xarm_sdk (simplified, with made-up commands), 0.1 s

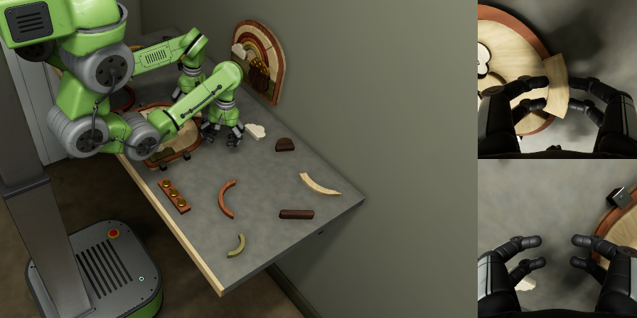R 450 -160 41, 0 0 -100, -68 73 0, 39, tips 18 -28 131, 18 27 131, -18 26 131, -18 -26 131. L 453 22 41, 0 0 -100, 100 -9 0, 25, tips 18 22 130, 18 -19 130, -18 -23 130, -18 24 130. Base. Camera -168 -924 984, 47 51 -72, 80 -59 10
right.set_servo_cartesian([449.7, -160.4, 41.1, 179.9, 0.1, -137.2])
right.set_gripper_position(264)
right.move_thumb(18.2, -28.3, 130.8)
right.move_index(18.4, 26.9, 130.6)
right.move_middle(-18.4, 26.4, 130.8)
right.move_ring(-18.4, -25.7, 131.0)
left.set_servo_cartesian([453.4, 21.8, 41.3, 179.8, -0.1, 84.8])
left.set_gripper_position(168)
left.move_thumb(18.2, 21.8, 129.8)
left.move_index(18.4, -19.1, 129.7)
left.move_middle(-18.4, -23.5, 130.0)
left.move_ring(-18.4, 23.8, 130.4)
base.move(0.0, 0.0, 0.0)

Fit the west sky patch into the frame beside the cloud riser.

right.set_servo_cartesian([491.8, -212.7, 41.3, 180.3, 0.1, -125.1])
right.set_gripper_position(223)
right.move_thumb(18.2, -23.0, 129.3)
right.move_index(18.4, 23.9, 129.1)
right.move_middle(-18.4, 23.4, 129.3)
right.move_ring(-18.4, -21.2, 129.0)
left.set_servo_cartesian([430.9, -3.4, 37.2, 179.9, 0.3, 80.2])
left.set_gripper_position(67)
left.move_thumb(18.2, 17.1, 127.5)
left.move_index(18.4, -9.6, 125.4)
left.move_middle(-18.4, -13.5, 126.4)
left.move_ring(-18.4, 12.4, 125.9)
base.move(0.2, 0.0, 0.0)
